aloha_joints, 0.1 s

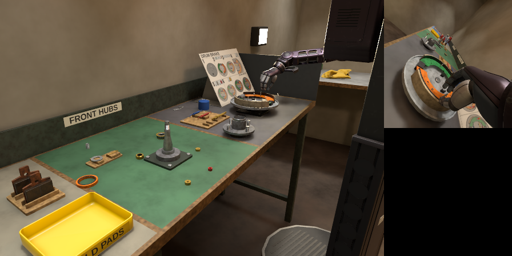R joints 44 47 -60 86 113 -53 -79, 474 -108 101, 10 30 -95, 2 95 31, 17, tips 13 25 104, 20 55 105, 5 55 105, -8 33 56, -18 33 50. Torso joints 789. Base. Camera -379 1015 412, 74 -56 -36, -61 -80 0
[0.766, 0.824, -1.054, 1.501, 1.979, -0.929, -1.382, 0.22, 0.013, 0.025, 0.104, 0.020, 0.055, 0.105, 0.005, 0.055, 0.105, -0.008, 0.033, 0.056, -0.018, 0.033, 0.050, 0.789, 0.000, 0.000, 0.000]

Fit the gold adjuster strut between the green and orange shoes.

[0.647, 0.959, -1.055, 1.774, 1.881, -0.520, -1.190, 0.22, 0.013, 0.024, 0.104, 0.020, 0.055, 0.105, 0.005, 0.055, 0.105, -0.009, 0.034, 0.056, -0.018, 0.032, 0.050, 0.789, 0.000, 0.000, 0.000]
